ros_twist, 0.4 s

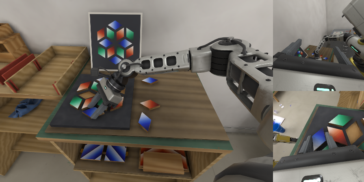R 461 -13 43, -3 75 -66, 100 4 0, 46. L 403 184 503, -3 -100 -7, -93 5 -37, 110. Base. Head -25 43. Camera 115 -35 429, 66 -31 -68, -42 -91 0

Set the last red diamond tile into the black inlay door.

right_twist: {linear: {x: -0.008, y: -0.038, z: 0.071}, angular: {x: 0.00, y: 0.00, z: -0.02}}
right_gripper: {position: 0.046}
left_twist: {linear: {x: 0.000, y: 0.000, z: 0.000}, angular: {x: 0.00, y: 0.00, z: 0.00}}
left_gripper: {position: 0.110}
cmd_vel: {linear: {x: 0.000, y: 0.000}, angular: {z: 0.000}}
head: {pan: 0.00, tilt: 0.00}
